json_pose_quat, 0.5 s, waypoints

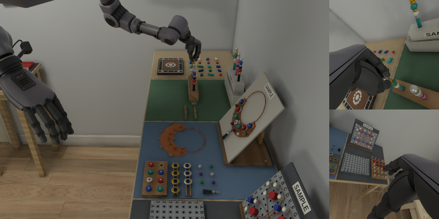R 431 -400 374, 0 0 -100, 100 0 0, 96, tips 15 -12 123, 26 105 124, 5 106 125, -16 106 122, -40 102 103. L 373 539 159, -1 1 -100, -27 -96 0, 5, tips 15 -36 124, 21 -57 126, 5 -56 125, -12 -41 58, -27 -38 53. Base. Camera 942 -742 777, -42 72 -55, 87 49 -1
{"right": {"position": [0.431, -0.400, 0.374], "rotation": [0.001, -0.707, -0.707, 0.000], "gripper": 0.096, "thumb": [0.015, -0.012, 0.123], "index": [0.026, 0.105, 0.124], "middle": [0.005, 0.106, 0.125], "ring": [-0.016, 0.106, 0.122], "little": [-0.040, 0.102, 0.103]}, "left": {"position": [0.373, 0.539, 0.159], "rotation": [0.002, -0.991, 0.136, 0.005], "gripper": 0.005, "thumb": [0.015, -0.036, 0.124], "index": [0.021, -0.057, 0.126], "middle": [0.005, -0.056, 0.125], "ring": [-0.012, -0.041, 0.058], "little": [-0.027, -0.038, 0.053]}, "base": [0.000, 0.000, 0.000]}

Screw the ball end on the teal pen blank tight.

{"right": {"position": [0.430, -0.399, 0.373], "rotation": [0.000, -0.707, -0.707, 0.000]}, "left": {"position": [0.371, 0.540, 0.159], "rotation": [-0.002, -0.790, 0.613, 0.002], "gripper": 0.000, "thumb": [0.017, -0.048, 0.120], "index": [0.020, -0.049, 0.123], "middle": [0.005, -0.050, 0.122], "ring": [-0.012, -0.042, 0.056], "little": [-0.027, -0.040, 0.051]}}
